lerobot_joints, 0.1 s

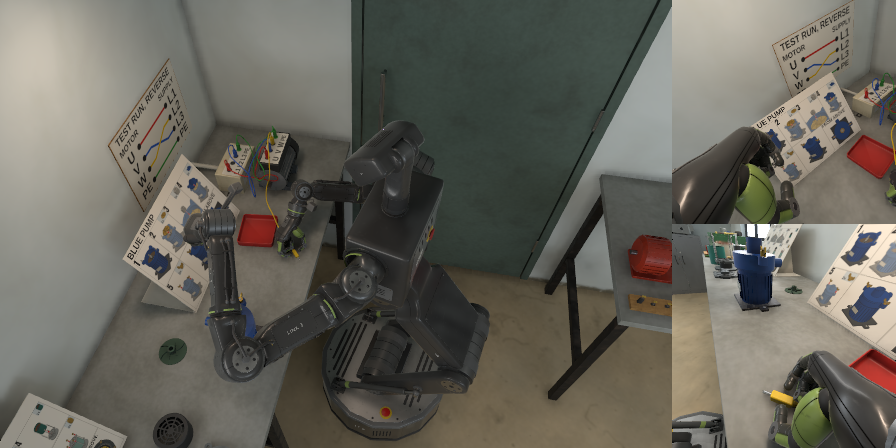R joints 19 20 -31 103 66 -80 -9, 359 -15 802, -42 28 -87, 54 84 1, 10, tips 18 29 106, 18 65 108, 7 43 74, -10 41 66, -22 39 59. L joints 112 66 -77 117 91 -82 59, 438 222 1168, 0 -26 -96, -100 0 0, 11, tips 18 -29 106, 18 -65 108, 6 -44 74, -10 -40 66, -21 -39 59. Torso joints 407. Base. Camera -203 775 2220, 27 -54 -80, -91 -42 -3
{"right_j1.pos": 19.3, "right_j2.pos": 20.4, "right_j3.pos": -30.8, "right_j4.pos": 103.4, "right_j5.pos": 65.7, "right_j6.pos": -79.8, "right_j7.pos": -8.7, "right_grip.pos": 11, "right_thumb_x.pos": 17.8, "right_thumb_y.pos": 28.8, "right_thumb_z.pos": 105.9, "right_index_x.pos": 17.6, "right_index_y.pos": 64.8, "right_index_z.pos": 107.9, "right_middle_x.pos": 6.6, "right_middle_y.pos": 43.1, "right_middle_z.pos": 73.8, "right_ring_x.pos": -10.0, "right_ring_y.pos": 40.7, "right_ring_z.pos": 65.5, "right_little_x.pos": -21.6, "right_little_y.pos": 38.7, "right_little_z.pos": 59.5, "left_j1.pos": 112.0, "left_j2.pos": 65.5, "left_j3.pos": -77.1, "left_j4.pos": 116.8, "left_j5.pos": 91.3, "left_j6.pos": -82.1, "left_j7.pos": 59.1, "left_grip.pos": 11, "left_thumb_x.pos": 17.7, "left_thumb_y.pos": -28.6, "left_thumb_z.pos": 106.2, "left_index_x.pos": 17.6, "left_index_y.pos": -65.0, "left_index_z.pos": 107.6, "left_middle_x.pos": 6.1, "left_middle_y.pos": -44.1, "left_middle_z.pos": 74.3, "left_ring_x.pos": -9.9, "left_ring_y.pos": -40.3, "left_ring_z.pos": 65.8, "left_little_x.pos": -21.5, "left_little_y.pos": -39.1, "left_little_z.pos": 59.3, "t1.pos": 406.8, "forward.pos": 0.0, "left.pos": 0.0, "turn_left.pos": 0.0}

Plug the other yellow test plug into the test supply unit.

{"right_j1.pos": 19.0, "right_j2.pos": 20.4, "right_j3.pos": -31.0, "right_j4.pos": 102.8, "right_j5.pos": 65.5, "right_j6.pos": -79.2, "right_j7.pos": -9.4, "right_grip.pos": 11, "right_thumb_x.pos": 17.9, "right_thumb_y.pos": 28.6, "right_thumb_z.pos": 106.0, "right_index_x.pos": 17.6, "right_index_y.pos": 64.6, "right_index_z.pos": 107.8, "right_middle_x.pos": 6.6, "right_middle_y.pos": 43.3, "right_middle_z.pos": 73.4, "right_ring_x.pos": -10.0, "right_ring_y.pos": 40.7, "right_ring_z.pos": 64.7, "right_little_x.pos": -21.4, "right_little_y.pos": 38.6, "right_little_z.pos": 59.6, "left_j1.pos": 112.0, "left_j2.pos": 65.5, "left_j3.pos": -77.1, "left_j4.pos": 116.8, "left_j5.pos": 91.3, "left_j6.pos": -82.1, "left_j7.pos": 59.2, "left_grip.pos": 12, "left_thumb_x.pos": 17.8, "left_thumb_y.pos": -28.9, "left_thumb_z.pos": 105.9, "left_index_x.pos": 17.6, "left_index_y.pos": -64.6, "left_index_z.pos": 107.5, "left_middle_x.pos": 6.1, "left_middle_y.pos": -44.2, "left_middle_z.pos": 74.4, "left_ring_x.pos": -9.9, "left_ring_y.pos": -40.2, "left_ring_z.pos": 65.5, "left_little_x.pos": -20.8, "left_little_y.pos": -39.2, "left_little_z.pos": 58.9, "t1.pos": 406.8, "forward.pos": 0.0, "left.pos": 0.1, "turn_left.pos": 0.0}
